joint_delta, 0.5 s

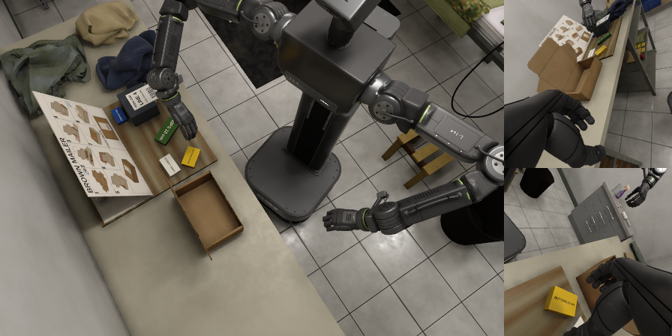R joints 32 82 -55 112 111 -47 -85, 400 -301 969, 24 0 -97, -1 100 0, 70, tips 12 -2 104, 17 80 105, 3 80 105, -11 81 102, -23 81 89. L joints 20 101 -42 128 113 -37 -47, 350 299 1037, 0 0 -100, -47 88 0, 30, tips 13 -18 104, 18 -61 106, 3 -61 105, -10 -61 102, -23 -63 92. Torso joints 827. Base. Camera 744 233 2189, -29 -20 -94, -63 77 3

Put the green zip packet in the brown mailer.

R501498500500498499502499t500500500i500500500m500500500r500500500l500500500 L500499500498501498498499t500500500i500501500m500500500r500500500l500500500 B474378582
